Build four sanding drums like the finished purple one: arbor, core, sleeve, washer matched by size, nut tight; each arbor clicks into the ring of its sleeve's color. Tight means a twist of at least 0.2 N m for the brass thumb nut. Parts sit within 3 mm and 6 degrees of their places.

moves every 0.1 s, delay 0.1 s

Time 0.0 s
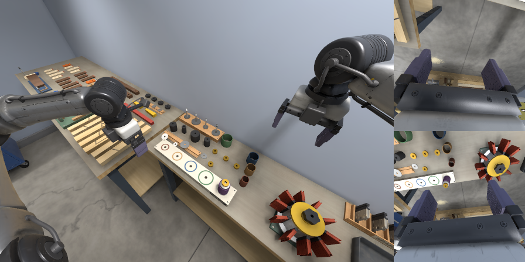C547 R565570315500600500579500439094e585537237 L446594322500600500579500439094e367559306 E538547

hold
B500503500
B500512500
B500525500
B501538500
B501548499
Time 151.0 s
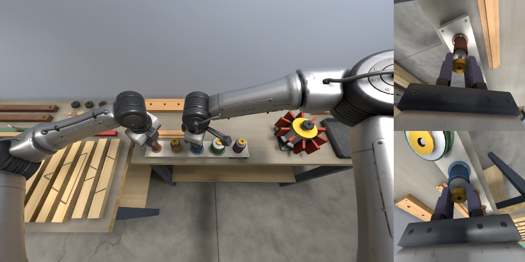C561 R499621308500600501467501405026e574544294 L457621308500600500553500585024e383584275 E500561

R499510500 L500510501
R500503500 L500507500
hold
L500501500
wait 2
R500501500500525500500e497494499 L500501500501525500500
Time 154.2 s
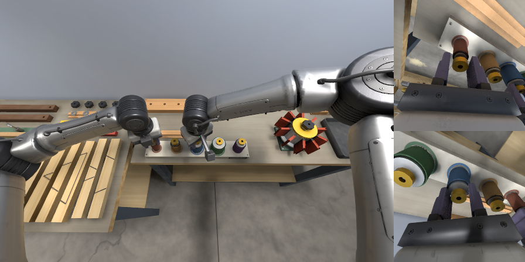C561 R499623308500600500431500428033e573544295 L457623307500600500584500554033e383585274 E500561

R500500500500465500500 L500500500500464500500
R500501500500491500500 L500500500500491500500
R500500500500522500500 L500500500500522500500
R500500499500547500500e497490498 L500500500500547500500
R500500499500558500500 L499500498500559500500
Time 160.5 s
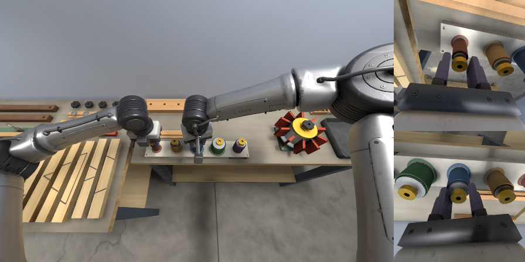C561 R499623308500600500411500455033e572542294 L457624307500600500597500523033e383583275 E500561

R500500500500440500500 L500500500500440500500e499502499
R500500500500444500487 L500500500500444500487
R500500500500465500500 L500499500500464500500
R500500500500490500500 L500500500500490500500
R500500500500522500500e497494499 L500500500500523500500
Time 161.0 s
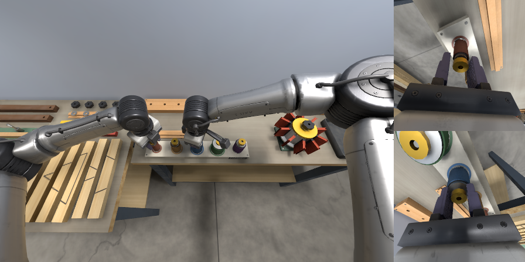C561 R500624308500600500465500406025e574546295 L457624307500600500555500583032e383585274 E500561

R499500499500547500500 L500500500500547500500
R499500499500558500500 L499500499500558500500
R499500499500560501500e495490498 L499500499500560500500
R499500499500560500500 L499500499500560500494
R499500499500560500500 L500500499500560500500e500494501
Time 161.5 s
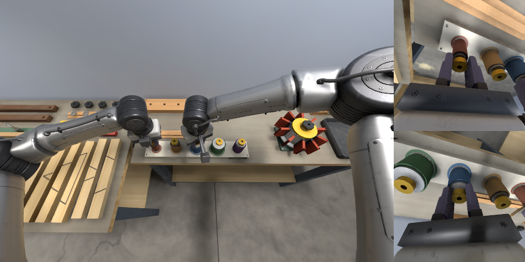C561 R499624308500600500402500479025e571541294 L457624307500600500600500498025e382583274 E500561

R499500499500560500500 L500500499500560500500
R499500499500560500500e492487497 L500500499500560500500
R499500499500560501500 L500500499500560500500
R499500499500559500500 L500500499500560500500
R499500499500560500500 L500500498500560500500e500493501
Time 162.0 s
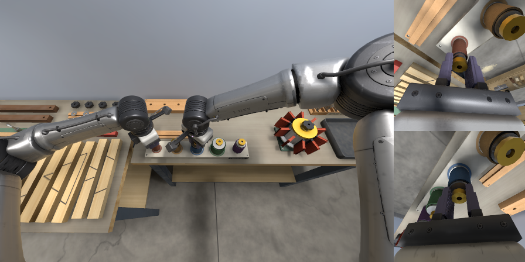C561 R500624308500600500448500585025e567535292 L457624308500600500531500405025e382581275 E500561

R499500499500556500510 L501500498499556500510
R499500499500535500509e491489496 L501500498499536500508
R499500499500509500500 L501500498500510500500
R499500499500478500500 L500500499500478500500
R499500499500453500500 L499500500500453500500
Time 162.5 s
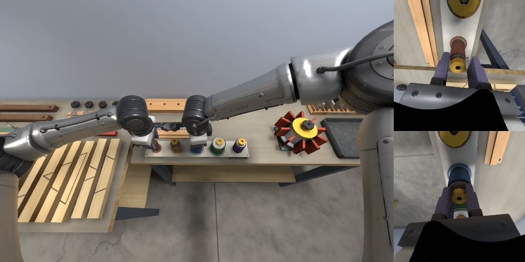C561 R499623308500600500474500597032e565532291 L457623307500600500503500400035e382579275 E500561

R500500500500442500500 L500501500500442500500
R501500501500440500500 L500500500500440500500e499502499
R500500501500440500500 L500500500500440500500
R500500500500440500500 L500500500500440500500
R500501500500440500500e507509502 L500500500500440500500
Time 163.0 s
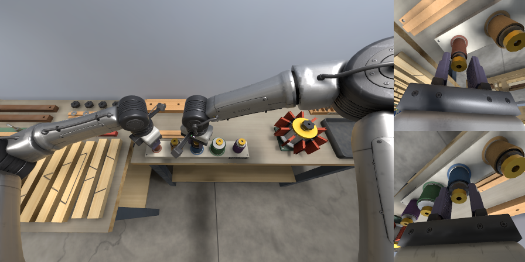C561 R499624308500600500402500520034e570539294 L457624307500600500590500457033e382582275 E500561

R500501500500440500500 L500500500500440500500
R500500500500440500500 L500500500500440500500
R500500500500440500500 L500500500500440500500e501502500
R500500500500440500500 L500500500500440500500
R500500500500445500487 L500500500500444500487
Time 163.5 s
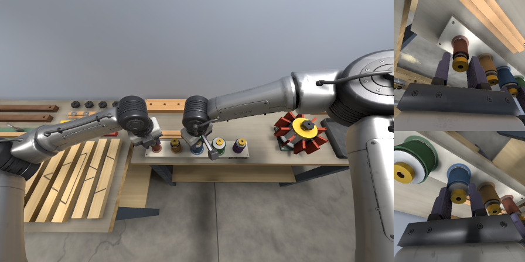C561 R499624308500600500439500421034e573545295 L457624307500600500578500563033e382584274 E500561

R500500500500464500500 L500501500500464500500
R500500500500486500500 L500500500500486500500
hold
hold
hold
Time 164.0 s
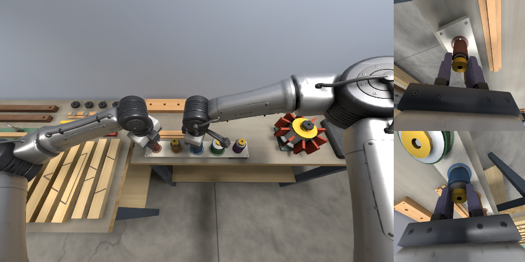C561 R499624308500600500468500405026e574547295 L457624308500600500553500585025e383585274 E500561

R500500499500500500493
R500500499500500500504
L499500498499500500495
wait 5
R499500498
hold
hold
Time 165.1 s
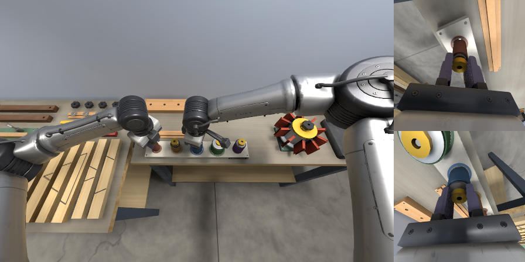C561 R499624308500600500468500405026e574547295 L457624308500600500553500585025e383586274 E500561

R499500498500525500500e497494499 L499500498500525500500
R499500498500550500500 L499500498500550500500
R499500498500560500500e495489498 L499500498500560500500
R499500498500560500500 L500500498500561500500
R499500498500560500500 L500500498500561500500e499492501
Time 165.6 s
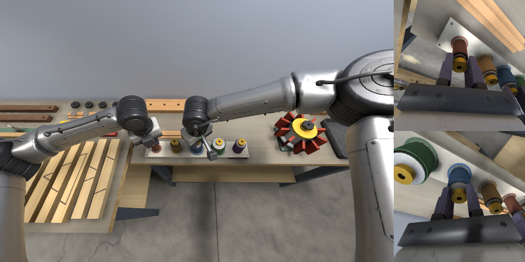C561 R499624308500600500409500458026e572543294 L457624308500600500598500521024e382584274 E500561

R499500498500560501500 L500500498500561500500
R499500498500561501500e493487497 L500500498500561500500
R499500498500561500500 L500500498500561500500
R499500498500560500500 L500500498500561500500
R499500498500560501500 L500500498500561500500
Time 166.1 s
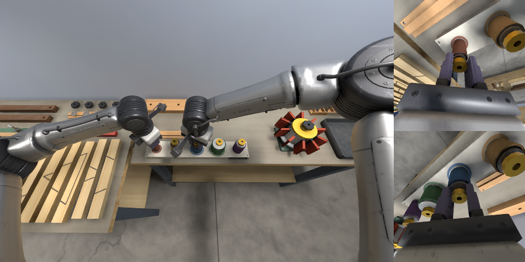C561 R500624308500600500422500563026e569537293 L457624308500600500562500421024e382581275 E500561

R499500498500561501500e489485495 L500500498500561500500e499493500
R499500498500557500510 L500500498500557500510
R499500498500537500507 L500500498500538500509
R499500498500510501500 L500500498500511500500
R499500499499478501500 L500500498500479500500
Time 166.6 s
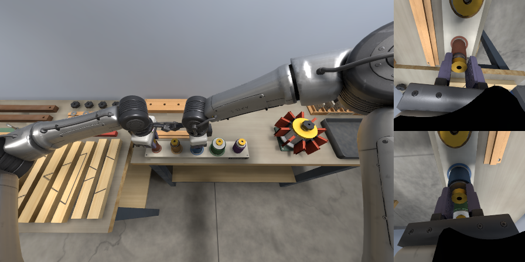C561 R499624307500600500486500599035e565531291 L457624307500600500491500400034e382579275 E500561

R500500501500453500500 L500500500500454500500
R500500501500442500500 L500500501500442500500
R500500499500441500500 L500500500500440500500e499503499
R500500500500441500500 L500500500500440500500
R500500500500440500500e505508502 L500500500500440500500
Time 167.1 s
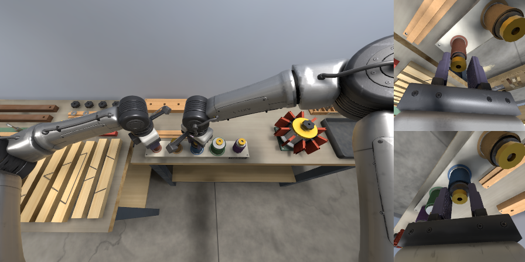C561 R499624308500600500409500542033e570539294 L457624307500600500579500439033e382582275 E500561

R500500501501440500500 L500500500500440500500
R500500500500440500500 L500500500500440500500e499503499
R500500499500440500500 L500500500500440500500
R500500500500440500500 L500500500500440500500
R500500500500440500500 L500500500500441500500e499503499
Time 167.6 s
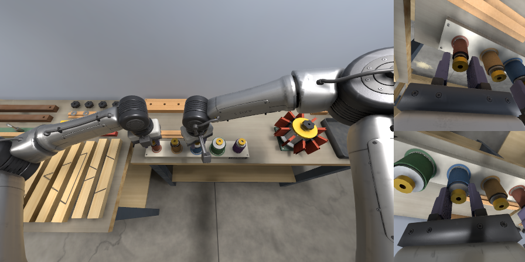C561 R499624308500600500431500428033e573544295 L457624307500600500584500554033e383584274 E500561

R500500500500444500487 L500501500500445500487
R500500500500465500500 L500500500500464500500
R500500500500491500500 L500500500500490500500
R500500500500522500500e497494499 L500499500500522500500
R500501500500547500500 L500500500500547500500
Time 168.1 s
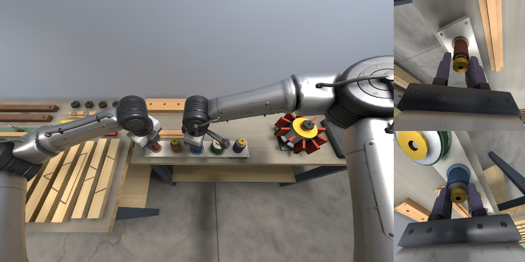C561 R499624308500600500445500416026e574546295 L457624308500600500572500569026e383585274 E500561

R499500498500558500500 L500500498500559500500
R499500499500560500500 L500500498500560500500
R499500499500560500494e494488498 L500500498500561500494e499491501
R499500499500560500500 L500500498499561500500
R499500499500560500500 L500500498499560500500
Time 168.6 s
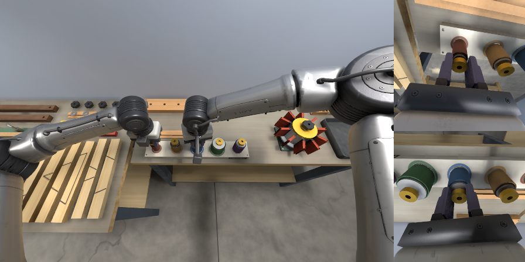C561 R500624308500600500400500502025e571541294 L457624307500600500597500476025e382582275 E500561

R499500499500560500500 L500500499500560500500
R499500499500560500500e491487497 L500500499500560500500
R499500499500560500500 L501500499500561500500
R499500499500560500500 L501500499500560500500
R499500499500556500510 L501500499500556499510
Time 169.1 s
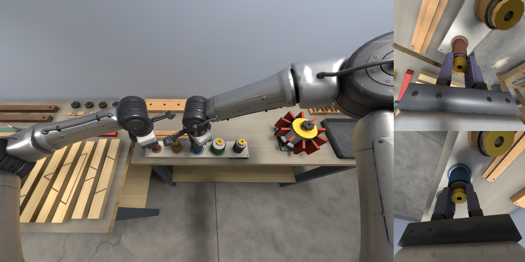C561 R500624308500600500468500595025e567535292 L457624308500600500510500401024e382581275 E500561

R499500499500536500508 L501500498500536499509
R499500499500509500500 L501500498500510500500e500495501
R499500499500477500500e502503501 L501500498500478500500
R500501499500453500500 L501500498500453500500
R501500500500442500500 L501500500500442500500
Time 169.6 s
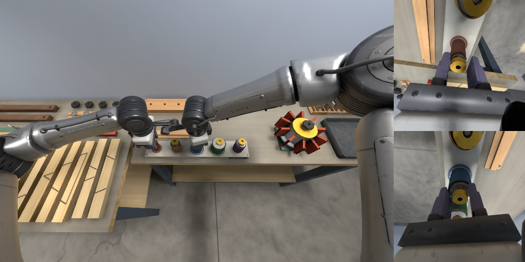C561 R499624308500600500455500589033e567534292 L457624307500600500524500403033e382580275 E500561

R500500500500440500500 L500500500500440500500
R500500500500440500500 L500500500500440500500
R500501499500441500500e506510502 L500500500500440500500e500503499
R500500500500440500500 L500500500500440500500
R500500501500440500500 L500500500500440500500
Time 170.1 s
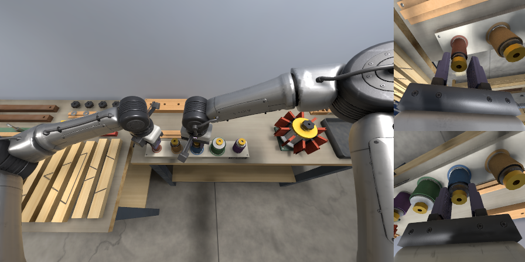C561 R499624308500600500401500486033e571541294 L457624307500600500600500490033e382582275 E500561

R500500500500440500500 L500500500500440500500
R500500499500440500500e504508501 L500500500500441500500e500502499
R500500500500441500500 L500500500500441500500
R500500501500444500487 L500500500500444500487
R500500500500464500500 L500500500500464500500
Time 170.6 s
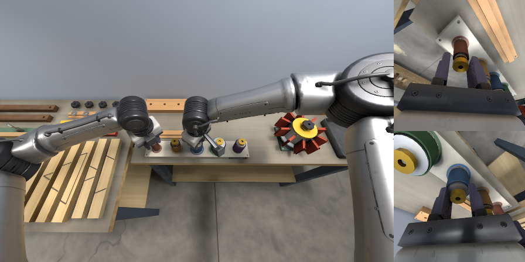C561 R499624308500600500457500410033e574546295 L457624307500600500563500577033e383585274 E500561

R500500500500487500500 L500500500500486500500
hold
R500500500500500500500
hold
hold
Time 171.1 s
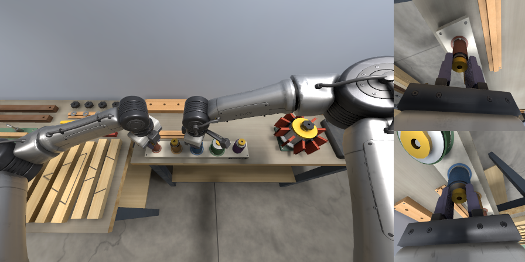C561 R499624308500600500468500405025e574547295 L457624308500600500553500585026e383585274 E500561

R499500498499500500494 L499500499500500500493
L499500499500500500504
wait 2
R499500498500525500500e498494499 L499500498500525500500
R499500498500550500500 L499500498500550500500
R499500498500559500500e496489498 L499500499500560500500
R500500498500560501500 L499500499500561500500
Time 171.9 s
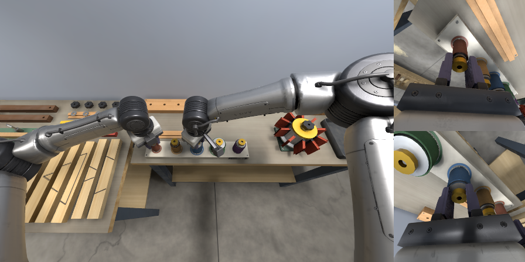C561 R499624308500600500421500438025e573544295 L457624307500600500591500541026e382584274 E500561

R499500498500561501500 L499500499500560500500e500493501
R499500498500561500500 L499500499500560500500
R499500498499561500500e494487497 L500500499500560500500
R499500498500561501500 L500500499500560500500
R499500498500561500500 L500500499500560500500
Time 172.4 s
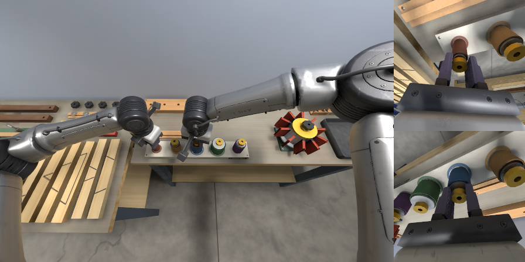C561 R500624308500600500410500544025e570538293 L457624307500600500577500436026e382582274 E500561

R499500498500561500500 L500500499500560500500e500493501
R498500498500561501500 L501500499500560500500
R498500498500557501510 L501500498500557500510
R498500498500536501509 L501500498500536500507
R498500498500510500500 L501500498500510500500
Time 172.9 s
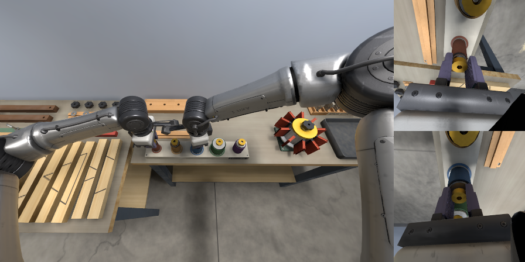C561 R500624308500600500486500599025e566533292 L457624308500600500490500400027e382580275 E500561

R498500499500479500500 L501500498500478500500
R500500501500454500500e507508502 L500500500500453500500
R501500501500442500500 L500500501500442500500e499503499
R500500499500440500500 L500500500500440500500
R500500500500440500500 L499500500500440500500
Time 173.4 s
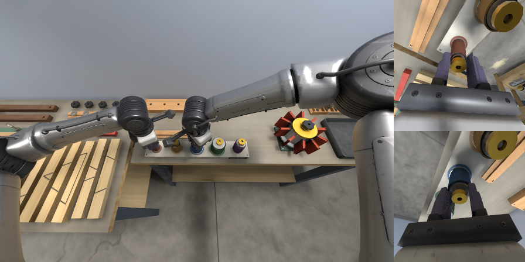C561 R499624308500600500420500560033e569538293 L457624307500600500563500423033e382581275 E500561

R500501500500441500500 L500500500500440500500e501504500
R500500500500440500500 L500500500500440500500
R500500500500440500500 L500500500500440500500
R500500500500440500500e505508502 L500500500500440500500e500503500
R500500500500440500500 L500500500500440500500
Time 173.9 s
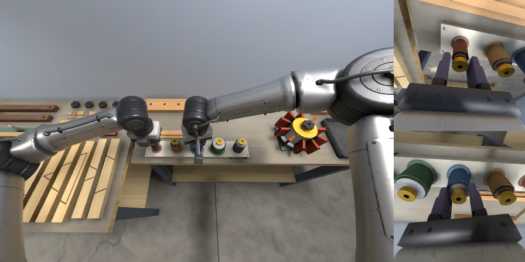C561 R499624308500600500411500455033e572544295 L457624307500600500597500524033e382583274 E500561

R500500500500440500500 L500500500500440500500
R500501500500444500487 L500500500500444500487
R500500500500465500500e501502500 L501500500500465500500
R500500500500491500500 L500500500500491500500e499498500
R500500500500522500500 L500500500500522500500
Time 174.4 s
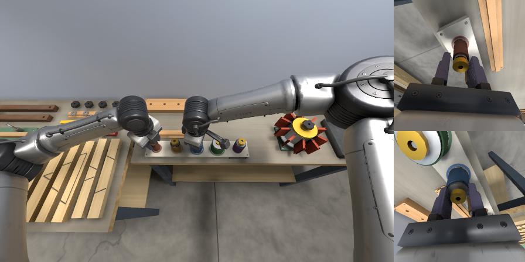C561 R499624308500600500465500406028e574546295 L457624307500600500556500583033e383585274 E500561

R500500499500547500500 L500500500500547500500
R500500498500558500500 L500501498500558500500
R500500498499560500500e495489498 L500501498500560500500
R499500498499561500493 L500501498500560500500
R499500498500560500504 L500501498499560500494e499492501
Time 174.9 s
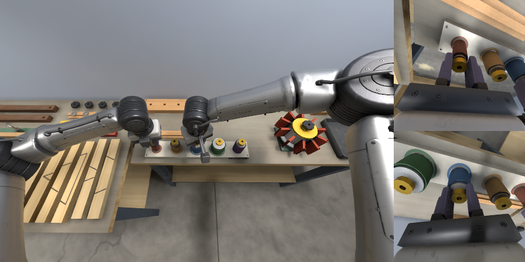C561 R500624308500600500402500479026e572542294 L457624308500600501600500498026e382583274 E500561

R499500498500560500500 L500501498499560500500
R499500498500560500500 L500501498500560500500
R499500498500561501500 L500501498500560500500
R499500498500561501500e491485496 L500501498500560500500
R499500498500560500500 L500501498500560500500
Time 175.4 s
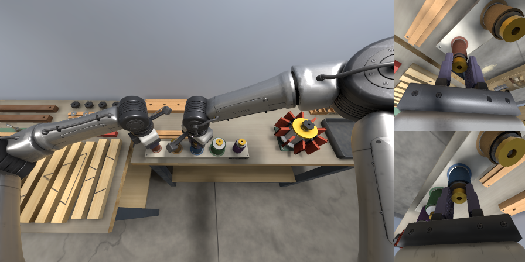C561 R500624308500600500439500579026e568536293 L457624308500600500542500409026e382581275 E500561

R498500498500556500510 L500501498500556500510
R498500498500537500507 L500501498500536500507
R500500499500510500500 L500501498500510500500
R501500500500478500500 L500500498500478500500e500498500
R500500500500453500500 L500499500500453500500
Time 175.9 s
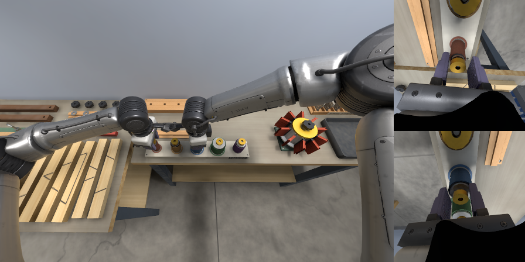C561 R499624308500600500474500597036e566534292 L457624307500600500503500400033e382580275 E500561

R500500501500442500500 L500499501500442500500
R500500500500440500500 L500501500500440500500
R500500500500440500500 L500500500500440500500e500501500
R500500500500440500500 L500500500499440500500
R500500500500440500500 L499500500499440500500
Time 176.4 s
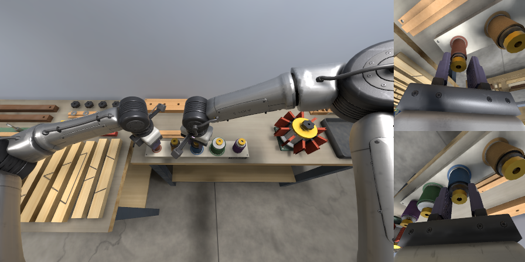C561 R499624308500600500402500520033e571541294 L457624307500600500591500458033e382581275 E500561

R500500500500440500500e503509502 L500500500500440500500
R500501499500440500500 L501500500500440500500
R500500500500441500500 L500500500500441500500
R500500500500440500500 L500500500500440500500
R500500500500444500487e502506501 L500500500500444500487e501502500
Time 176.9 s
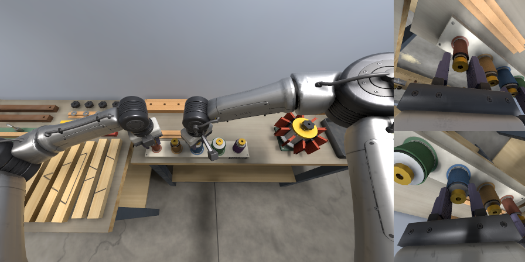C561 R499624308500600500439500421033e574546295 L457624307500600500578500563033e382585274 E500561

R500500500500464500500 L500500500500464500500
R500500500500486500500 L500500500500486500500
L500500500
hold
hold
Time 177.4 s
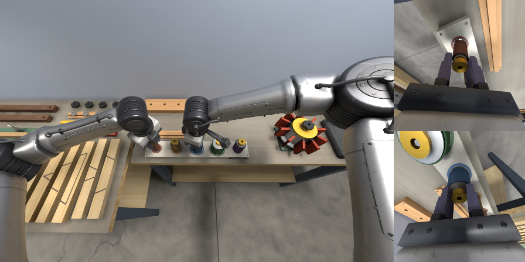C561 R499624308500600500468500405026e574547295 L457624308500600500553500585025e383585274 E500561

hold
R500500498500500500493
R500500498500500500504
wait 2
R500500498500525500500 L499500498500525500500
R500500498500550500500 L499500498500550500500
R499500498500560500500e496489498 L499500498500560500500
